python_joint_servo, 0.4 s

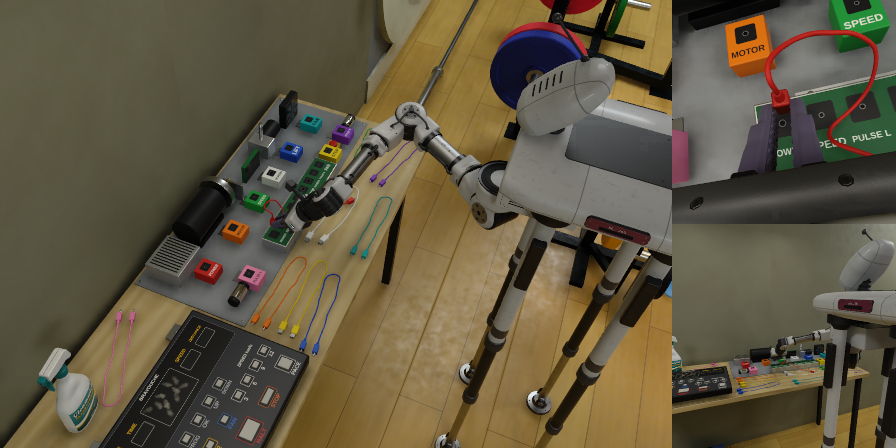R joints 36 98 -99 114 47 -73 90, 819 153 941, 70 0 -71, -1 -100 -1, 13. Torso joints 647. Base. Camera 209 1309 2415, 23 -62 -75, -92 -39 4
arm.servo_j([0.632, 1.705, -1.733, 1.997, 0.825, -1.270, 1.567])
arm.gripper.move(0.013)
torso.move(0.647)
base.move(0.000, 0.000, 0.000)

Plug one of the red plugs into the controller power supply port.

arm.servo_j([0.634, 1.706, -1.731, 1.994, 0.828, -1.269, 1.563])
arm.gripper.move(0.000)
